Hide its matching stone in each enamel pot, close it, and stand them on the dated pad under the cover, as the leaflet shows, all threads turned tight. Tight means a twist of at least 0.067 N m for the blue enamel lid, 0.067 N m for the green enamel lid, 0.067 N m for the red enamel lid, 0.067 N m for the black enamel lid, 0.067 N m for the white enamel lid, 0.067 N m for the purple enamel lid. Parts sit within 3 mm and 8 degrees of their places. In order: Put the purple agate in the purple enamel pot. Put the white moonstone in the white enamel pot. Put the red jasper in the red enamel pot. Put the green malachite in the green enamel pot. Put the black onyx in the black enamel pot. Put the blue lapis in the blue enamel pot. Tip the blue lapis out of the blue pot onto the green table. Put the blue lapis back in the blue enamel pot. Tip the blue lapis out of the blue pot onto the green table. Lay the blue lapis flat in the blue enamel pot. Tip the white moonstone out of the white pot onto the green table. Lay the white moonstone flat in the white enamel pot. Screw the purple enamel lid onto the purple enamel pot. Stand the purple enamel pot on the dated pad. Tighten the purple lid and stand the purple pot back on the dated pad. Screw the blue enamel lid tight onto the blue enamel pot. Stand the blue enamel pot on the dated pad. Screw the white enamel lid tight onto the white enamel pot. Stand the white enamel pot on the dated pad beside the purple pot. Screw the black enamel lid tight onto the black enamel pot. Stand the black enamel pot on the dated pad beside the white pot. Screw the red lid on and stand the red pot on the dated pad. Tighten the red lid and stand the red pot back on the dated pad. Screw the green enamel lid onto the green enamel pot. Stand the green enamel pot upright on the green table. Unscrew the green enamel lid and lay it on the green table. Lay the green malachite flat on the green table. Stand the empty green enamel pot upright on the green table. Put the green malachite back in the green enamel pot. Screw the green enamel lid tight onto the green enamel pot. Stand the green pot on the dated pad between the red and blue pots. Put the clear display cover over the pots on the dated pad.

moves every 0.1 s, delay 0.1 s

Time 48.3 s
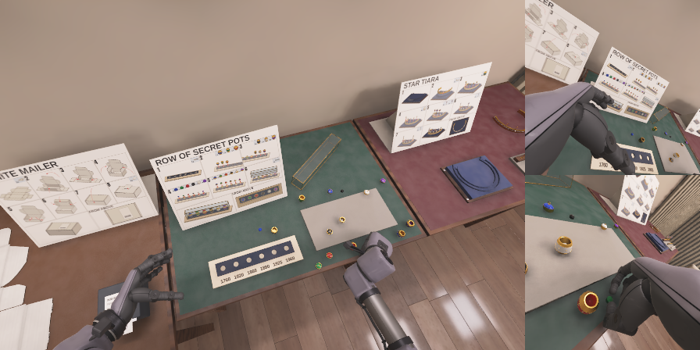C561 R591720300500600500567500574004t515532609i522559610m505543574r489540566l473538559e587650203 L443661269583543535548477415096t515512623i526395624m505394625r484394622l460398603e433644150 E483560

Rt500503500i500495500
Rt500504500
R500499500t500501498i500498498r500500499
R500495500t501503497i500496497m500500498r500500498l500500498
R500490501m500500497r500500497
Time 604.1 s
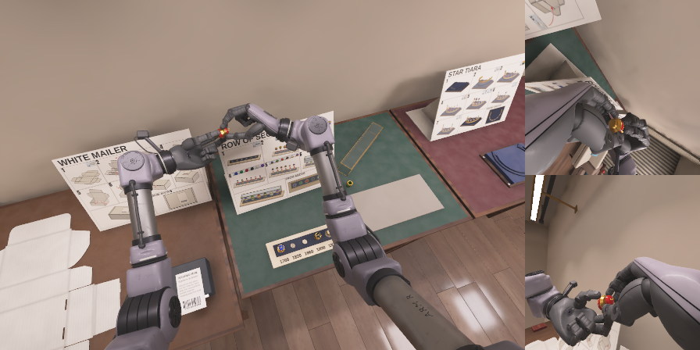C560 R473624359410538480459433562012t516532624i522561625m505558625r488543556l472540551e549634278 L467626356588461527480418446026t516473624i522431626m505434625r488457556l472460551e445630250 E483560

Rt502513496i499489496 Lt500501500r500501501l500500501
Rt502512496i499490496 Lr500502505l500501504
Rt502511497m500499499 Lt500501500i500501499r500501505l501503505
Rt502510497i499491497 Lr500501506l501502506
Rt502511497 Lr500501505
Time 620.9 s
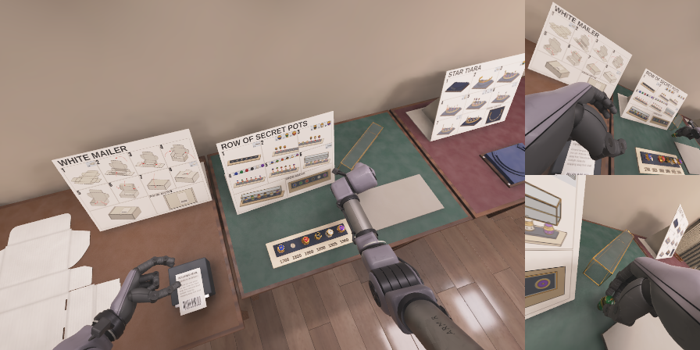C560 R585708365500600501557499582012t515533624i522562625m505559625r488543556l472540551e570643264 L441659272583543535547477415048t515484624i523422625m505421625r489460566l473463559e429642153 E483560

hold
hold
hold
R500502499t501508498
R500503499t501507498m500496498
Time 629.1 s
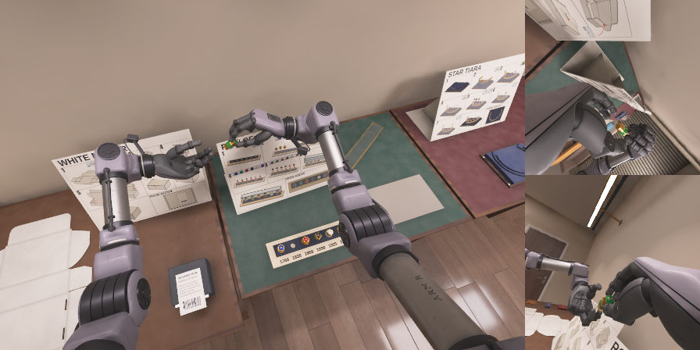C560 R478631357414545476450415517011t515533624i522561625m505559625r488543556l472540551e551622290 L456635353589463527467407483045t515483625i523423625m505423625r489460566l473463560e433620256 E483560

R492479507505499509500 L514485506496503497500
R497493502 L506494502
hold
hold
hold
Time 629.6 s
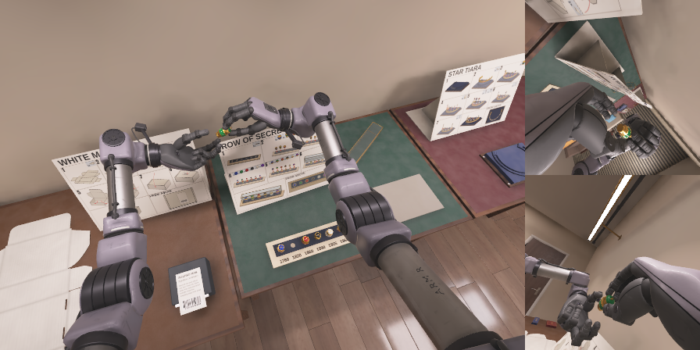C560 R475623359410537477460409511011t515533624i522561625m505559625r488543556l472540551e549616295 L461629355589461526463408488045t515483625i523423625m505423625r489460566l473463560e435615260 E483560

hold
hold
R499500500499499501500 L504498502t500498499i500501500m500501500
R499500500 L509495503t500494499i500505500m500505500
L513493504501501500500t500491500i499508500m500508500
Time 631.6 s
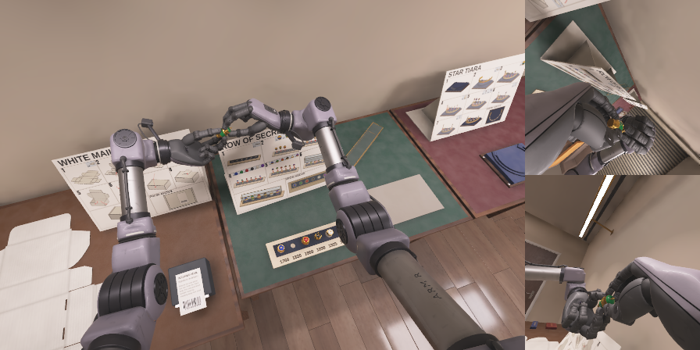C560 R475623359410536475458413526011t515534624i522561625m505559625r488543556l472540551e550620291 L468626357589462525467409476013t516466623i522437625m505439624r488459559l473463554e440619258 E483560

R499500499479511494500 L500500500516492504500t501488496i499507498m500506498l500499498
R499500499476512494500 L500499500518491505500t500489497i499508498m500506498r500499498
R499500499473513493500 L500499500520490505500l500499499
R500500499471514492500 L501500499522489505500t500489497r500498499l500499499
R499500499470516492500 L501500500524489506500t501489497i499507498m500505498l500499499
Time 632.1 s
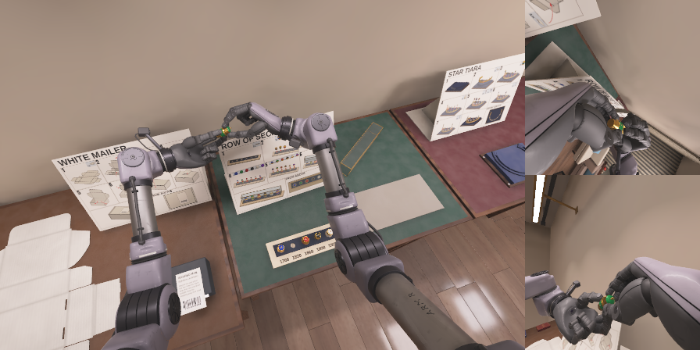C560 R475623359410538478458437566011t515534624i522561625m505559625r488543556l472540551e551633279 L468626357588461526481419445014t515467624i522437625m505439624r488458556l472461552e445628251 E483560

R499500499468517491500 L501500500525488507500t501490497l500499499
R499500500467517491500 L500500500525488506500i500506498m500504498
R499499500466517491500 L501500500525487506500t500491497
R499499500466517490500 L501500500525487506500
R499499500465517490500 L501500499526487507500t500490497
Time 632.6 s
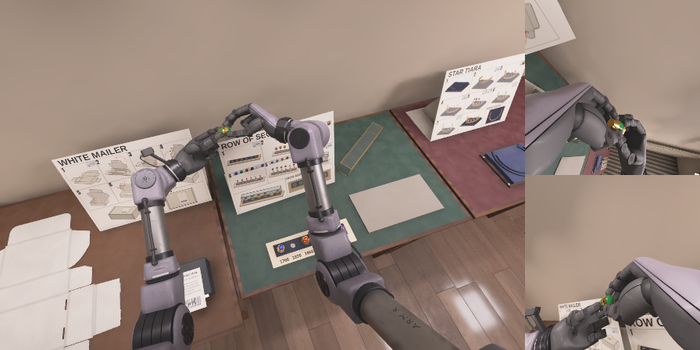C560 R475623359410540482477491597011t515534624i522561625m505559625r488543556l472540551e540638269 L468626357587460528505450413014t516468624i522438625m505440624r488457556l472460551e451636243 E483560

R499500501466516490500 L500501500525488507500t500487496i499507498m500505498
R499500501467515490500 L501501500524488506500t500486496i499508498m500506498
R499500501468515490500 L501501500524489506500t501486495
R499500500469515491500 L501500500523489506500
R498499500472513491500 L500500500521490506500t500488496
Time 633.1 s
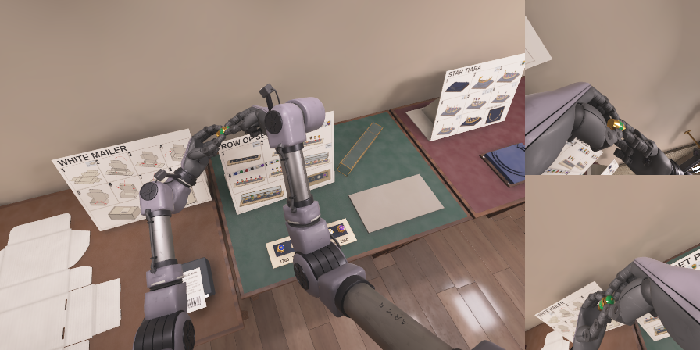C560 R475623359412544483507549587011t514534624i522561625m505559625r488543556l472540551e527631273 L468626357586458528528493404013t515466623i522437625m505439625r488457556l472460551e451638239 E483560

R499500501474512492500 L501501500519491506500
R499500501476510493500 L501500500517492505500t500489497
R499500500479509494500 L501500500516493504500t500490497
R499500500483507494500 L500499500513494504500i499507498
R499500500486506495500 L500500500510495503500m500505498
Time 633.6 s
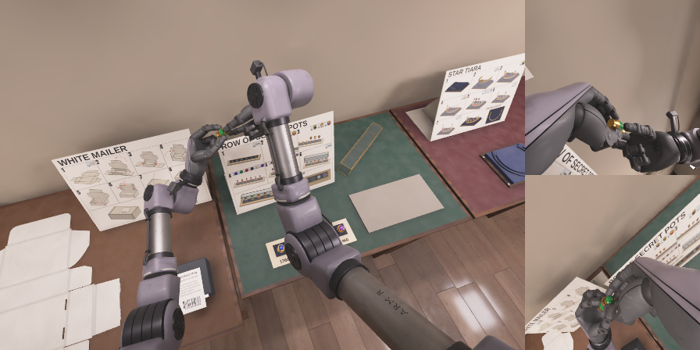C560 R475623359413546481529577557011t514534624i522561625m505559625r488543556l472540551e522621281 L468626357586457528541525412014t515467624i522438625m505439624r488457556l472460551e446634244 E483560

L500500499506497502500
R500500500497501499500 Lt500490497
hold
hold
L501500500499501500500t500493498i500505498m500504498
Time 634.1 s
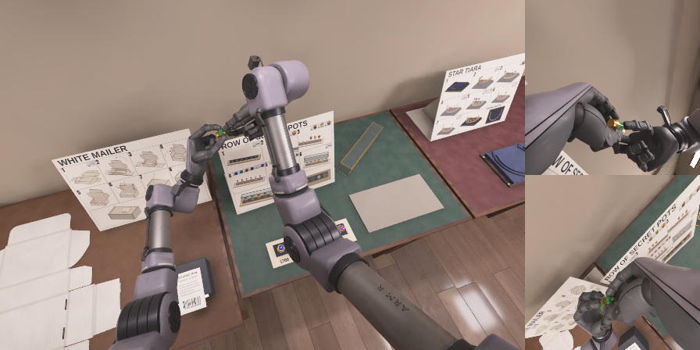C560 R475623359414547480534581548011t514534624i522561625m505559625r488543556l472540551e521617283 L468626357586457528544532416014t515467624i522438625m505439624r488457556l472460551e445632247 E483560

R499500500501499500500 Lt500498499i500502499m500501499
R499500500502499501500 L501500500498501499500t500501500i500499500m500499500
R499500500503499501500 L501500500498501499500
R500501500507497502500 L501500500495503498500i500499500m500499500
R500500500512494503500 L500500500490505498500t500501500i500499500m500499500
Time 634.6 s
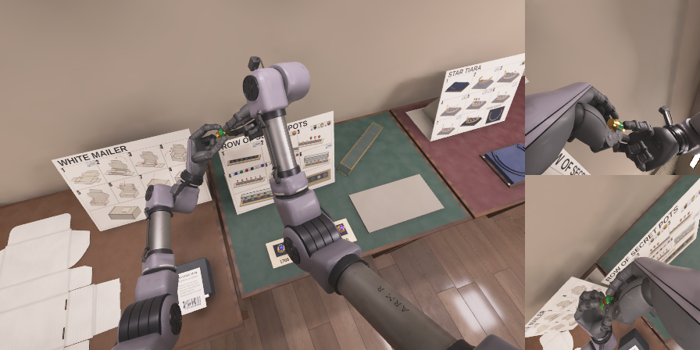C560 R474623359414547480532580551012t515534624i522561625m505559625r488543556l472540551e521617283 L468626357586457528543529414017t515469624i522436625m505438625r488457556l472460551e445632246 E483560

R500500499518491505500 L500500500486507497500t500503500i500497500m500497500
R500501499524489507500 L500500500482508495500t500505500i500496500m500496500
R500501499529486508500 L500499500478510494500t500503500i500497500
R501501500532485509500 L500499500476511493500t500502500i500499500r500502504l500502503
R501501500534484510500 L499498501474512492500t500501500m500499500r500503506l501503505
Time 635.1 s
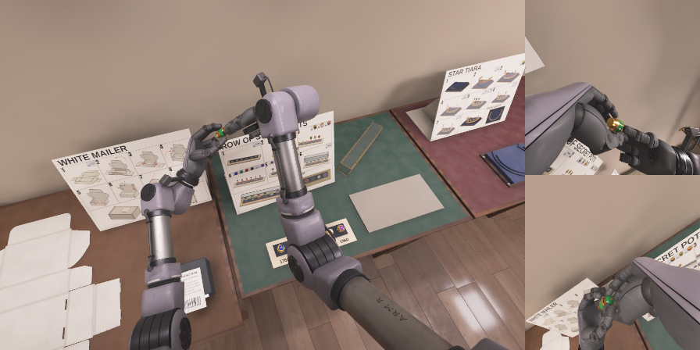C560 R474623359413545482511555583012t515534624i522561625m505559625r488543556l472540551e524626276 L468626356587458528530498405026t515473624i522431625m505433625r488457556l472460551e449638240 E483560

R501501500537483511500 L499499501472513492500t500502500r500503507l501502506
R501501500539481511500 L499499501470514492500r500501506l500501505
R501501500541480512500 L499499501468515492500m500499500r500500504l500500504
R501501501541480512500 L500499501468515492500m500499501
R501501501541480512500 L500499501469515492500t500500501r500500501
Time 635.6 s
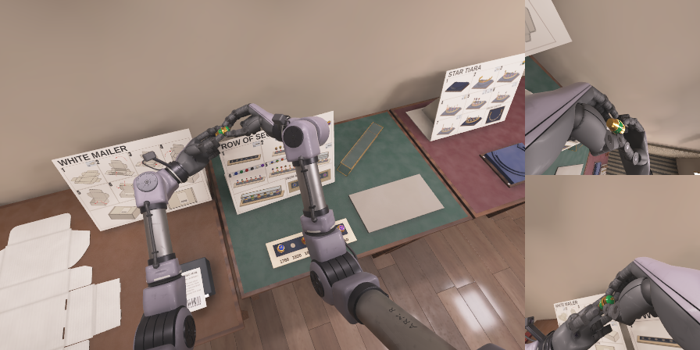C560 R474623359411541481475489596011t515534624i522561625m505559625r488543556l472540551e537637269 L468626357587460528503447415028t515475624i522432625m505432625r489460565l473463559e451637242 E483560

R501501501540481512500 L500500501470515491500
R501500502538481512500 L499499501471514492500
R501500502535482511500 L499499501473513493500
R502499502534483510500 L499500501474513493500
R502499501531485509500 L500500501477512494500
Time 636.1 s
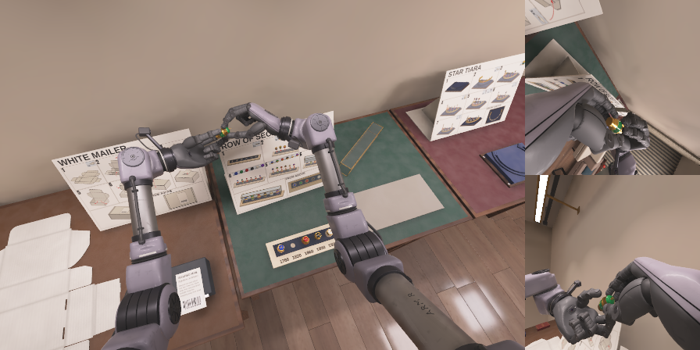C560 R474624359410537478457428555011t515534624i522561625m505559625r488543556l472540551e550633279 L468626357588461527476414454028t515475625i522432625m505431626r489460566l473463559e445628251 E483560

R501499501527486508500 L499500501479510495500
R501499501522489507500 L499499501484508496500
R500499500517491505500 L500499500488507497500
R500500499509494503500 L501500499493504499500
R500499500503497501500
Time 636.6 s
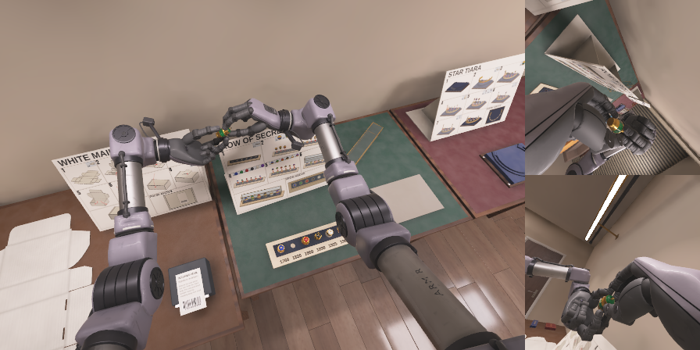C560 R475624359410536476461409513011t515534624i522561625m505559625r488543556l472540551e549617294 L468626357589461525464408486028t515475625i522432625m505431626r489460566l473463559e439616260 E483560

hold
R500499500500500499500 L500500500
R500500500
hold
hold
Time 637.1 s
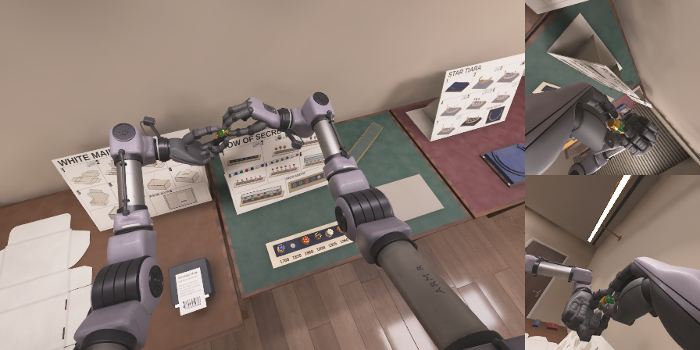C560 R475623359410536475460409512011t515534624i522561625m505559625r488543556l472540551e548614295 L468626357589462525464408488028t515475625i522432625m505431626r489460566l473463559e439615261 E483560

hold
L500500501500500499500t500495500i500503500m500504500
R500500500499500500500 L500501501t500494500i500504500m500506500
R500500500498500500500 L500501501501499500500t500494500i500505500m500506500
R500500500498500500500 L500501500502499500500t500499499i500502500m500501499
R500500499 L501501500502499500500t501493498i500503499m500503498
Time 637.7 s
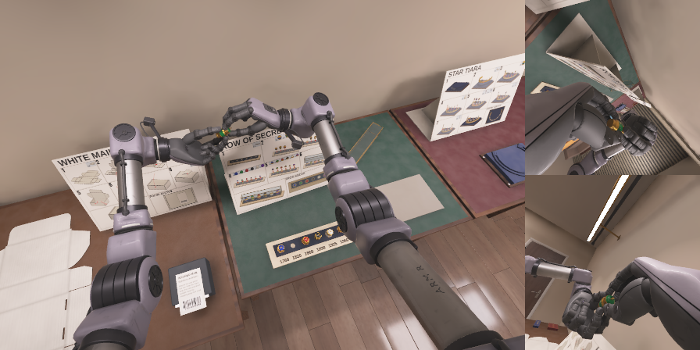C560 R475624359410536474460409513011t515534624i522561625m505559625r488543556l472540551e548614295 L468626357589461525464408486018t515469625i522436625m505437626r489460566l473463559e439614261 E483560

R500500500499500500500 L500500500t501488497i500504499m500505498r500500497l500500497
R500500500498501500500 L500500500501499501500t502482494i499507498m500508497
R499499500498501500500t503513496m500495499 L500500500502499501500t502478492i499510497m500510496r500500497
L500500500t502481493i499509497m500509496r500500497l500500498
R500500500498501500500 L500500500502499500500t502483494l500500498
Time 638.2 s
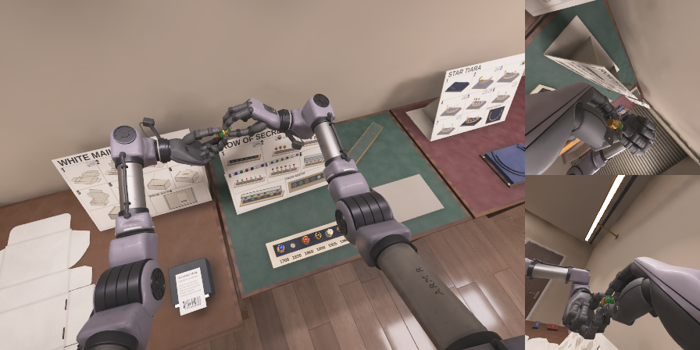C560 R475624359410535474460410516011t515533624i522561625m505559626r488543556l472540551e549616294 L468626357589461525465408483013t515466624i522438625m505438625r489460562l473463556e440616260 E483560

R500500500494503498500t502510497i500494498m500497498 L500499500504498501500t501484495i499508498m500508497r500500497l500500498
R500500499490505497500 L500500499507496502500t501485495i499507498r500499497l500499498
R500500499486507496500t501510497 L500500499511495503500t501486495i500506498m500507497l500499498
R500500499482509496500t501512497m500495499 L500500500514494504500t501488496r500499498l500499498
R500500499478510495500t502514495i500492497m500494498 L500500500516492504500t501489497m500506498r500499498l500499498
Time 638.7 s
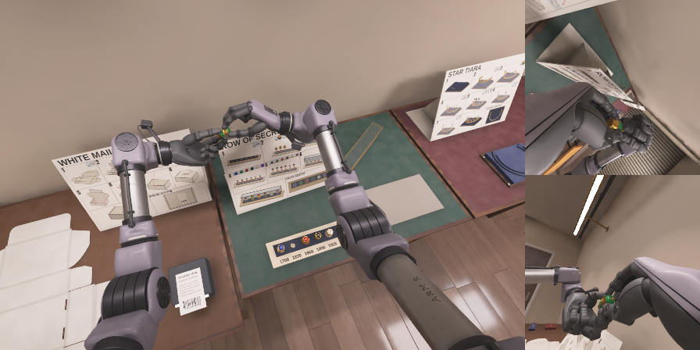C560 R475624359410536475457416533012t515533624i522561625m505559625r488543556l472540551e550623289 L468626357589461525469410470014t515467624i522437625m505438625r488459558l473462553e441621257 E483560

R500500499476512494500 L500500500518491504500i500505499
R499500499473513493500t502510497i500494498m500496498 L500500499520490505500r500499499l500499499
R499500499471514492500t502511497m500495498 L500499500522489506500l500499499
R499500499470515491500t502514496i499492498m500493498 L501500500523488506500t500490497m500505498
R500499499468516491500t502515495m500493497 L501500500524488506500t500491497i500504498
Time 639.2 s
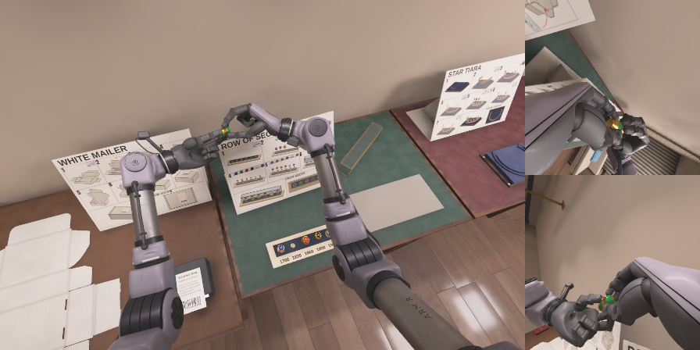C560 R475624359409537478461446575012t515534624i522561625m505560626r488543556l472540551e549635276 L468626357588461527485424437014t515467624i522437625m505438625r488457556l472460551e446630249 E483560

R500499499467517491500 L501500500525488506500t500492498i500503499
R499499500466517491500t503513496 L500500500525488507500m500504498
R499499500465517490500t502511496m500494497 L500501500526487507500t501490497i500503499m500505498
R499500500466516490500t502511497i500493498 L500501500525487507500t501489497i500504499
R499500500466516490500m500494498 L501501500525488506500
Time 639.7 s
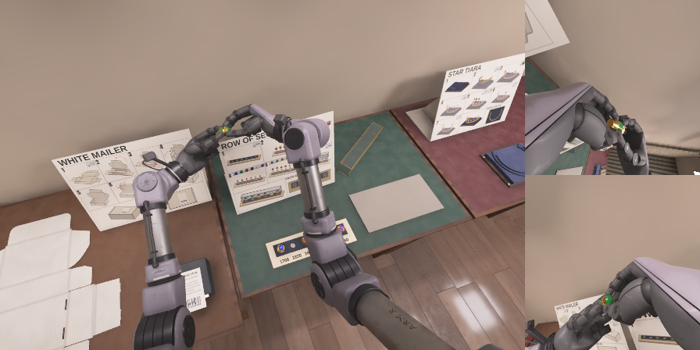C560 R475623359410539483483504598011t515534624i522562626m505560626r488543556l472540551e537638269 L468626357587459527509459409014t515468624i522438625m505439625r488457556l472460551e451637242 E483560

R499499500467516490500 L501501500525488506500
R499499501468515490500 L501501500524489506500
R499500500469514491500 L501501500522489506500
R499500500471513491500t502510497 L501501500521490506500t499491497m500504498
R498499500474511492500t502509497i500494498m500495498 L500501500519491506500
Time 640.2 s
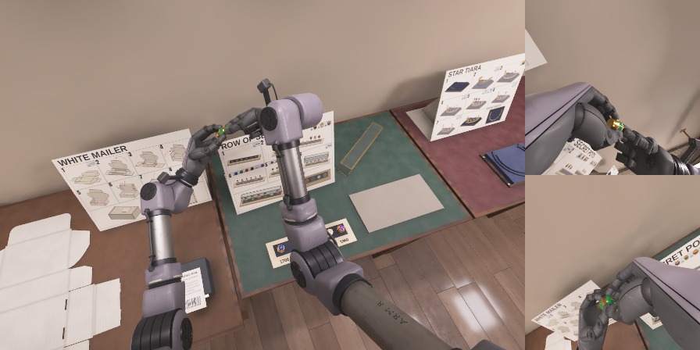C560 R475623359411543484513557581012t515534624i522561626m505560626r488543556l472540551e525629273 L468626357586457528531500405014t516467624i522437625m505439625r488457556l472460551e450638240 E483560

R498499500476510493500 L500500500518492505500
R499499501479509494500t502508497i500495498 L500500500515493504500t500490497
R500500500483507495500t502509497i500494498 L500500500513494504500t500488496m500506498
R500500500487505496500t502512497i500493498m500494498 L500500500510495503500t500487496i500505499
R500500500493503497500t502515495i499491497m500492496 L500500500506497502500i500506498
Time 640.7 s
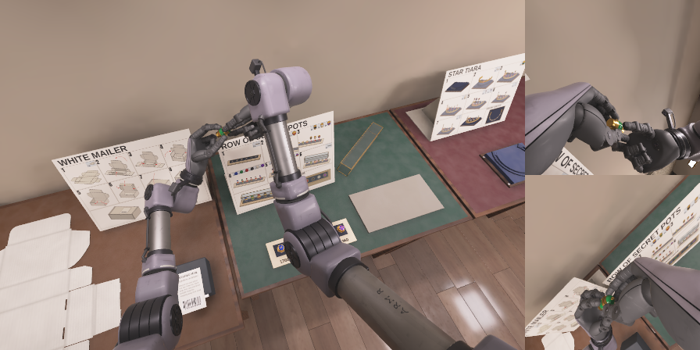C560 R474623359413546482531579552012t515534624i522562625m505559626r488543556l472540551e522619281 L468626357586457527542528414014t515467624i522437625m505438625r488457556l472460551e445633246 E483560

Rt502516495i499490497
R500500499t502515495i499491497 Lt500488496
Rm500493497
hold
Rt502514496
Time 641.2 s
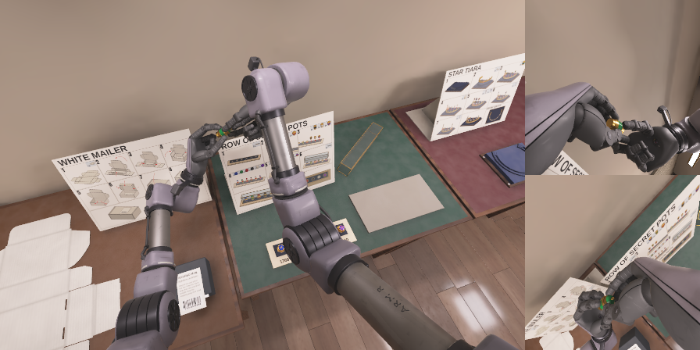C560 R474623359414547481534581548011t515534624i522561625m505559626r488543556l472540551e521617283 L468626357586457527543532415014t515467624i522438625m505438625r488457556l472460551e444631248 E483560

Lt500494499i500503500m500503499
Rt502513496i500492498 L500500500499501500500t501500500i500500501m500501500
R500500500501499501500 L500500500498501499500t500501500i500499500m500499500
R499500500502499501500t502512496m500494497
R500501500505498501500t502511497i500493498 L501501500496502499500t500500499i500499499m500499499
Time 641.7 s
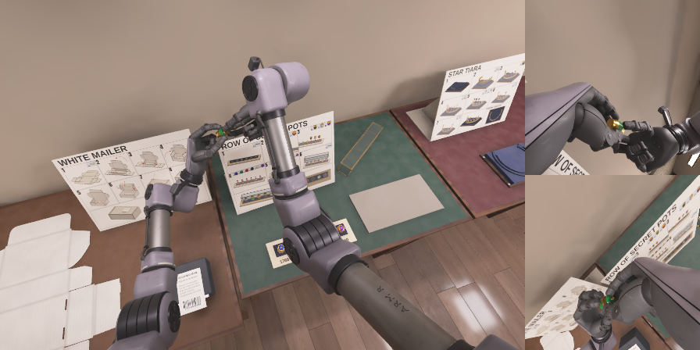C560 R474623359414547481533580550011t515534624i522562626m505559626r488543556l472540551e521617283 L468626357586456527542530414017t515469624i522436625m505437625r488457556l472460551e444631247 E483560

R500500500510496503500t501510497m500495498 L501500500492504498500t500501500i500499500m500499500
R500500500516492505500 L501500500488506497500t500504500i500495500m500495500
R500501499521490506500t501510497i500494498 L500500500484507496500m500496500
R500501500526488507500t501509497 L499500500480509495500
R500500499530486508500 L499499500477511493500t500502500r500502504l500502504
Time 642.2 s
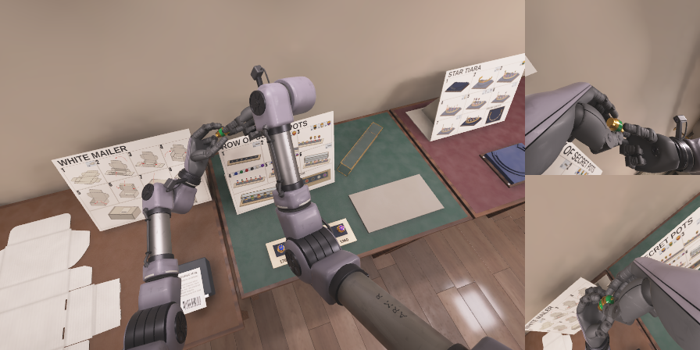C560 R474623359413546482520567572012t515534624i522562626m505559626r488543556l472540551e522623278 L468626357586458527535511407025t515472624i522431625m505433625r488457556l472460551e447635243 E483560

R502501499534484509500 L500499500475512492500t500502500i500501500r500503506l500501504
R502501500537482511500t501511497i500493498 L500498501472512492500m500499500r500502507l500501505
R501501500538481511500t501512496m500494498 L499499501470513492500r500500506l500501505
R501501500540481512500t501513496 L499499501469514492500
R501501501541480513500 L499499501469515492500i500499500r500500502l500501503
